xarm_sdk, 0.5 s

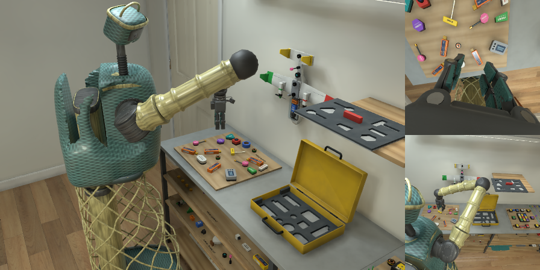R 528 107 280, 0 0 -100, -14 -99 0, 45. Base. Camera 81 -1703 1188, 17 87 -46, 98 -20 -2
arm.set_servo_cartesian([527.8, 107.3, 279.9, 179.8, 0.0, -8.1])
arm.set_gripper_position(341)
base.move(0.0, 0.0, 0.0)

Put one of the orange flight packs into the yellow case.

arm.set_servo_cartesian([480.2, 206.8, 227.7, 180.1, -0.3, 3.2])
base.move(-0.1, 0.0, 0.0)
